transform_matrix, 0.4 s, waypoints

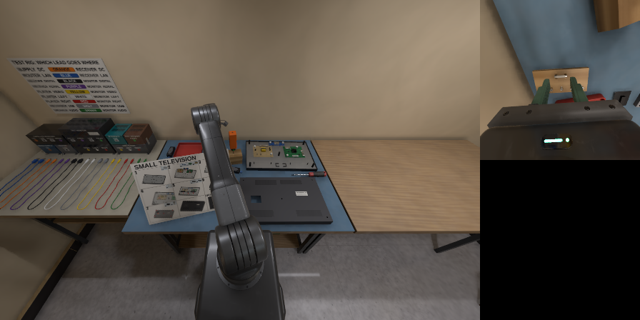R 787 175 70, -1 0 -100, -99 11 1, 40. Base. Head 0 45. Camera -85 2 757, 71 0 -71, 0 -100 0
matrix: -0.109 -0.994 -0.005 0.787 -0.994 0.109 0.000 0.175 0.000 0.005 -1.000 0.070; gripper: 0.040
base: 0.000 0.000 0.000
head: 0.001 0.785

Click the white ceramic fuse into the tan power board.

matrix: -0.131 -0.991 0.000 0.788 -0.991 0.131 -0.001 0.182 0.001 -0.001 -1.000 0.070
